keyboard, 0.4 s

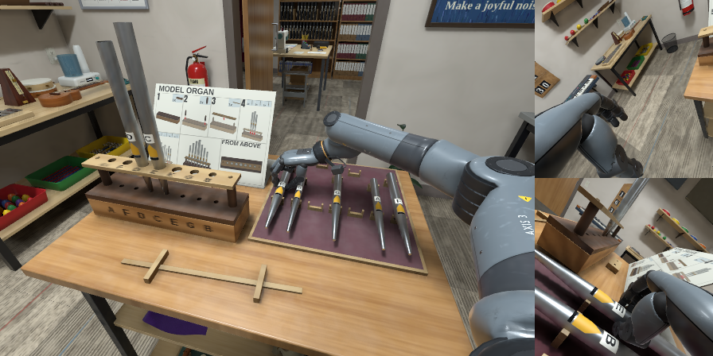R 47 434 642, -32 94 8, -91 -33 24, 20, tips 16 29 123, 25 65 124, 6 66 124, -13 40 64. L -574 187 91, 0 100 1, 69 1 -73, 68, tips 17 -4 124, 27 -89 125, 6 -89 125, -13 -40 66. Base. Head -25 33. Camera 475, 0 54 84, 100 0 0

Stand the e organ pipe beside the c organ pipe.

R> r25 l1 x15 index 0 -1 0 middle 0 -1 0 ring 0 0 -5 L> x1
